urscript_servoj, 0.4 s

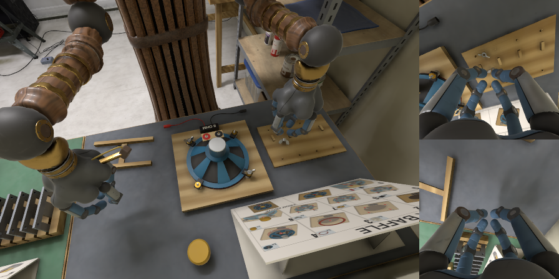R joints 10 8 6 94 -1 -101 24, 585 -381 103, 1 -1 -100, 76 -65 2, 17, tips 0 -18 179, 18 0 179, 0 18 179, -18 0 179. L joints 10 5 -17 95 1 -100 -69, 575 191 83, 0 1 -100, -24 97 1, 22, tips 0 21 179, 20 0 179, 0 -21 179, -21 0 178. Torso joints 623. Base. Camera 860 -174 621, -53 18 -83, 39 92 -4
servoj([0.1693, 0.1405, 0.1106, 1.6376, -0.0225, -1.7597, 0.4254]) # right
rq_move(233) # right
set_thumb([0.000, -0.018, 0.179]) # right
set_index([0.018, 0.000, 0.179]) # right
set_middle([0.000, 0.018, 0.179]) # right
set_ring([-0.018, 0.000, 0.179]) # right
servoj([0.1700, 0.0886, -0.3009, 1.6553, 0.0147, -1.7375, -1.1957]) # left
rq_move(227) # left
set_thumb([0.000, 0.021, 0.179]) # left
set_index([0.020, 0.000, 0.179]) # left
set_middle([0.000, -0.021, 0.179]) # left
set_ring([-0.021, 0.000, 0.178]) # left
set_torso([0.623])
set_base([0.000, 0.000, 0.0000])

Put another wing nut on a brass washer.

servoj([0.1691, 0.1419, 0.1105, 1.6350, -0.0229, -1.7591, 0.4256]) # right
set_middle([0.000, 0.019, 0.179]) # right
servoj([0.1956, -0.0127, -0.2882, 1.6723, -0.0148, -1.6584, -1.4204]) # left
rq_move(226) # left
set_middle([0.000, -0.020, 0.179]) # left
set_base([0.000, 0.000, 0.0002])
